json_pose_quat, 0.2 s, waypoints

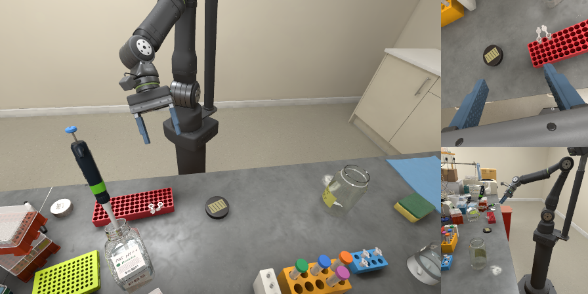R 366 237 200, 29 59 -75, 72 -65 -24, 77. Camera 655 608 566, -63 -40 -66, -57 82 6
{"arm": {"position": [0.366, 0.237, 0.200], "rotation": [0.238, -0.871, -0.343, -0.258], "gripper": 0.077}}

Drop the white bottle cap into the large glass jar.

{"arm": {"position": [0.410, 0.210, 0.175], "rotation": [0.199, -0.888, -0.310, -0.274]}}
